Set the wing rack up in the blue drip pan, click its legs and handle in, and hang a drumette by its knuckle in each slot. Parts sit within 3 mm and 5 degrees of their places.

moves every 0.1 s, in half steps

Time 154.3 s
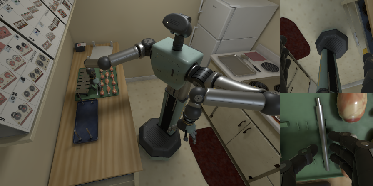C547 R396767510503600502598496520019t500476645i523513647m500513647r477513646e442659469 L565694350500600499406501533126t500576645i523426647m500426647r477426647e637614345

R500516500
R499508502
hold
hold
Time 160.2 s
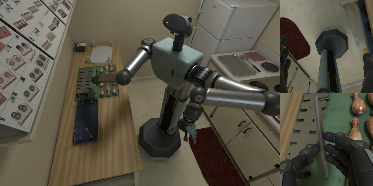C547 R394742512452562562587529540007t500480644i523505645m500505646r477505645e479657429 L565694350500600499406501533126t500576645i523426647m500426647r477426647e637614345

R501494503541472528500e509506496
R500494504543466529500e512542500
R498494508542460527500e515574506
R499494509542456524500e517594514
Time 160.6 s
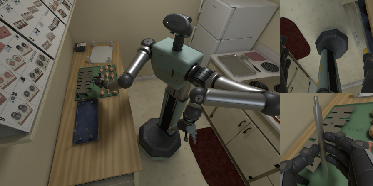C547 R393740512426530560567528569007t500480644i523505645m500505645r477505645e481663429 L565694350500600499406500533126t500576645i523426647m500426647r477426647e637614345

R498494511539454520500e517602523
R498496512538452517500e511606536
R496494511535452515500e513610546
R497492514532452512500e518612557
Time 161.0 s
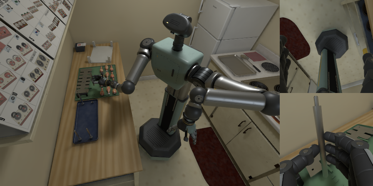C547 R392738513407506536536512592007t500480644i523504645m500505645r477505645e484685435 L565694350500600499406500533126t500576645i523426647m500426647r477426647e637614345

R498494512528458507500e518598557
R498496511520468505500e510568547
R499498506511482504500
hold
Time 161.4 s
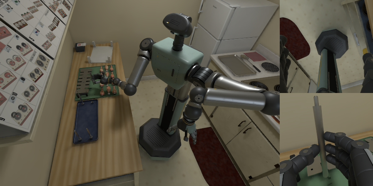C547 R392737514402499517517499598007t500480644i523504645m500505645r477505645e487700444 L565694350500600499406500533126t500576645i523426647m500426647r477426647e637614345

hold
hold
hold
hold
R500500504
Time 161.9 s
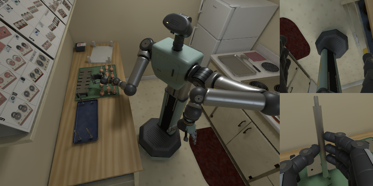C547 R392737514402499517517499598007t500480644i523504645m500505645r477505645e487700445 L565694350500600499406501533126t500576645i523426647m500426647r477426647e637614344

R499500506
hold
R500500504
hold
hold
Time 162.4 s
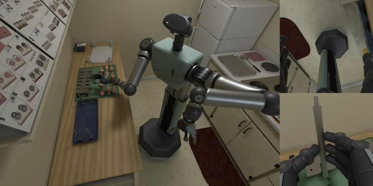C547 R392737514402499517517499598007t500480644i523504645m500505645r477505645e487701445 L565694350500600499406501533126t500576645i523426647m500426647r477426647e637614344

hold
Re483492502
R502500501e467482504
Re465480505
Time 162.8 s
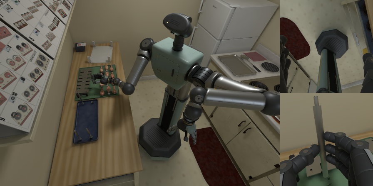C547 R392737514402499517517499598007t500480644i523504645m500505645r477505645e484699446 L565694350500600499406500533126t500576645i523426647m500426647r477426647e637614345

R499500502
hold
R501500503498498499500
hold
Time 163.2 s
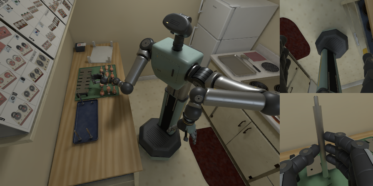C547 R392737514401499517517500599007t500480644i523504645m500505645r477505645e481697446 L565694350500600499406501533126t500576645i523426647m500426647r477426647e637614345

R501498503500500500500
hold
B503506500
B510517500
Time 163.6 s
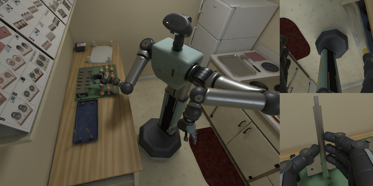C547 R392738513401499517517500599007t500480644i523504645m500505645r477505645e482697445 L565693349500600499406501533126t500576645i523426647m500426647r477426647e637614344

B517530499
B523541499
B528549499
B529550500
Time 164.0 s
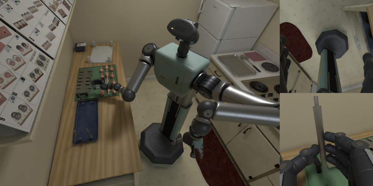C547 R397737492401499517517500599007t500480644i523504645m500505645r477505645e486697427 L569694327500600499406500533126t500576645i523426647m500426647r477426647e641614325

B526545499
B521537499
Ri500495498m500497499r500497499 B514525499
B507512500
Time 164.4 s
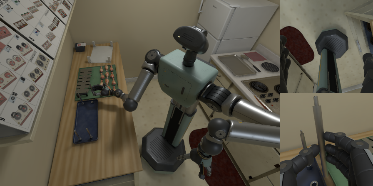C547 R401737476402499518518499598007t500480644i523504645m500505646r477505646e489698409 L573694310500600499406500534126t500576645i523426647m500426647r477426647e644614306

hold
hold
R501500503
hold
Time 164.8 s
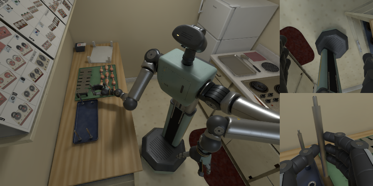C547 R400738478402499517517500598007t500480644i523504645m500505646r477505646e489698408 L572693312500600499406501534126t500576645i523426647m500426647r477426647e644614306

hold
hold
hold
hold
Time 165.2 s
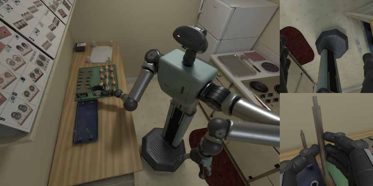C547 R400737476402499517517500598007t500480644i523504645m500505646r477505646e490697408 L573694311500600499406500534126t500576645i523426647m500426647r477426647e645614306

R493508496e513506498
R486520485497500501500e523512497
R478538469496498500500
R474550462496498500500
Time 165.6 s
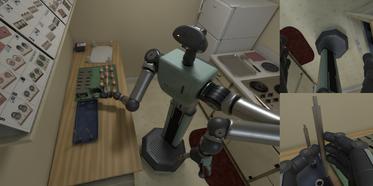C547 R397743471401499517516502599007t500480644i523504645m500505646r477505646e493700408 L573694311500600499406500534126t500576645i523426647m500426647r477426647e644614306

R481548473
R492538491497500501500
R499520502
hold
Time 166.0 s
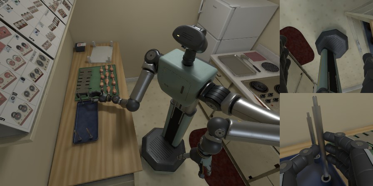C547 R395750469401499517516503599007t500480644i523504645m500505646r477505646e493702410 L573694311500600499406501534126t500576645i523426647m500426647r477426647e645614306

hold
hold
hold
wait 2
R499500502
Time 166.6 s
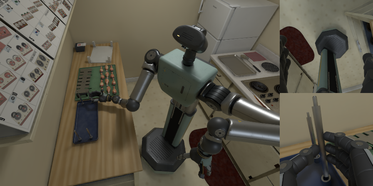C547 R395750469401499516516503599007t500480644i523504645m500505646r477505646e493702410 L573694311500600499406501534126t500576645i523426647m500426647r477426647e644614306

hold
hold
hold
R502504501
R503508499501498498500
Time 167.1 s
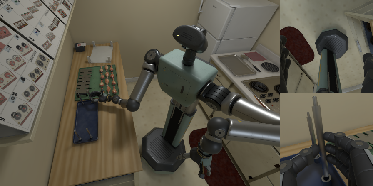C547 R395750468401499516516503599007t500480644i523504645m500505646r477505646e493703410 L573694311500600499406501534126t500576645i523426647m500426647r477426647e645614306

R502510501
R502508501
R501504503
R501502503
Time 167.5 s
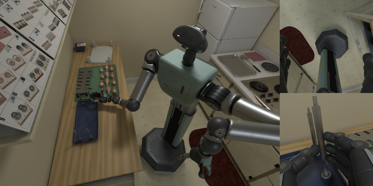C547 R395752468401500516516503599007t500480644i523504645m500505646r477505646e494704411 L573694311500600499406501534126t500576645i523426647m500426647r477426647e645614306

hold
hold
R501508503
R501516503
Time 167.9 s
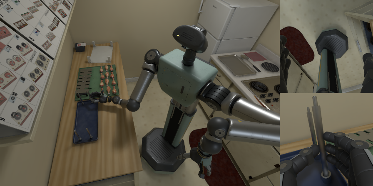C547 R395753468401500516516503599007t500480644i523504645m500505646r477505646e494704412 L573694311500600499406500534126t500576645i523426647m500426647r477426647e645614306

R501520503
R501518503
R499514502
R501510503
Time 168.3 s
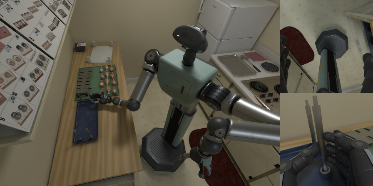C547 R395756468401500516516503599007t500480644i523504645m500505646r477505646e494706414 L573694311500600499406500534126t500576645i523426647m500426647r477426647e644614306

Re495500501
hold
R499506502t500507498r500496498
hold
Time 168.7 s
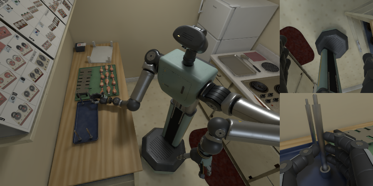C547 R395757468401499516516503599007t500480643i523504645m500504646r477505646e494706414 L573694311500600499406500534126t500576645i523426647m500426647r477426647e644614306

hold
R499502502
R499500502
R499496502
R499494502
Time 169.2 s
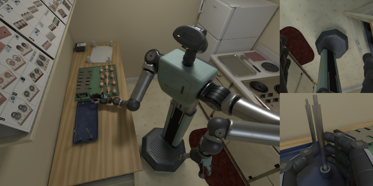C547 R395757468401500516516503599007t500480644i523504645m500504646r477505645e494706413 L573694311500600499406501534126t500576645i523426647m500426647r477426647e644614306

hold
hold
Rt500495502i500504501m500504501r500504501
Rt500493502i500504500m500504500r500504500
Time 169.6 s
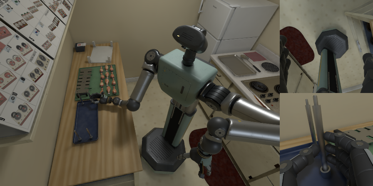C547 R395756468401500516516503599010t500479644i523505646m500506646r477506646e494706413 L573694311500600499406501534126t500576645i523426647m500426647r477426647e644614306

Rt500493503i500503500m500503500
Ri500504500m500504500r500504500
Rt500501500i500505501m500505501r500505501
Ri500505501
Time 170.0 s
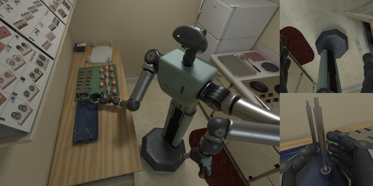C547 R395756468401500516516503599019t500474646i523510646m500511646r477511646e494706413 L573694311500600499406501534126t500576645i523426647m500426647r477426647e645614306

Rt500503499
Rt500502499
Rm500501500
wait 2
R518500501t500501500i500508500m500508500r500508500
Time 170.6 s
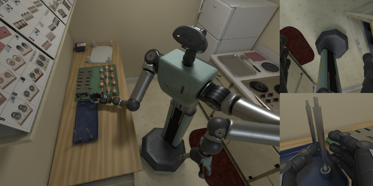C547 R395756468401500516516503599019t500477645i523512646m500513647r477513646e494706413 L573694311500600499406501534126t500576645i523426647m500426647r477426647e645614306

R533492498t500498500i500512500m500511500r500512500
R537462496t500494500i500514500m500513500r500514500
R531428495t500493500i500511500m500511500r500511500e507458456
R518408497t500494500e490440453
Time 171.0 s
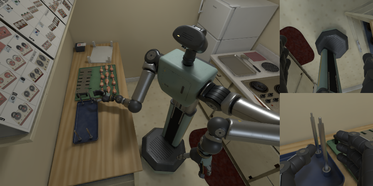C547 R402746467401500516516503599037t500472645i523527646m500527647r477527647e497701407 L573694311500600499406501534126t500576645i523426647m500426647r477426647e644614306

R505406499e484438459
R499424502e490452469
R500452504e497474482
R500474504
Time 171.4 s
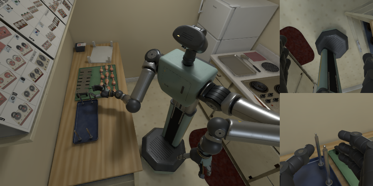C547 R402731467401500516516503599042t500469645i523529646m500529647r477529647e495691400 L573694311500600499406501534126t500576645i523426647m500426647r477426647e644614306

hold
hold
hold
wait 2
Re483488502
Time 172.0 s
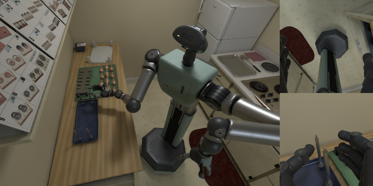C547 R402731467401500516516503599042t500469645i523529646m500529647r477529647e495691400 L573694311500600499406500534126t500576645i523426647m500426647r477426647e645614306

R501502503e465478505
Re464478507
R499500502498500499500
hold
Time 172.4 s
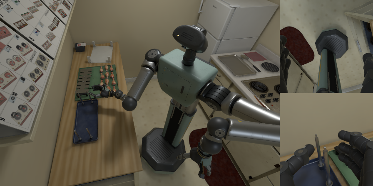C547 R402731467401500516516503599042t500469645i523529646m500529647r477529647e489687401 L573694311500600499406501534126t500576645i523426647m500426647r477426647e644614306

hold
hold
L501498503 B497495500
B490484500
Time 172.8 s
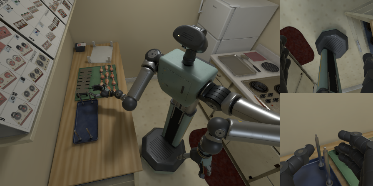C547 R402731467401500516516503599042t500469645i523529646m500529647r477529647e489687402 L573694311500600499406500534126t500576645i523426647m500426647r477426647e644614307

B483471500
B477460500
B473453500
B471451499
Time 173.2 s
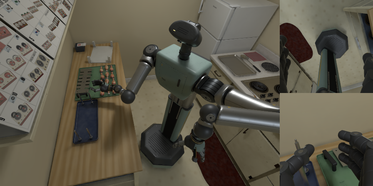C547 R398731486401500516516503599042t500469645i523529646m500529647r477529647e484688420 L569694331500600499406501534126t500576645i523426647m500426647r477426647e640613325

B472453499
B477460500
B483470500
B490484500
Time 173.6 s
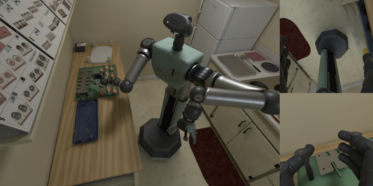C547 R394731507401500516516503599042t500469645i523529646m500529647r477529647e481687440 L564693351500600499406501534126t500576645i523426647m500426647r477426647e636614344

hold
hold
hold
hold
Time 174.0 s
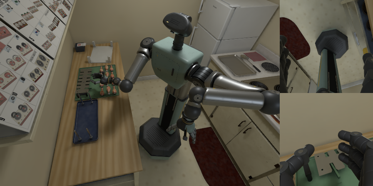C547 R394731506401500516516503599042t500469645i523529646m500529647r477529647e481687441 L565694351500600499406500534126t500576645i523426647m500426647r477426647e636614346

hold
hold
hold
hold
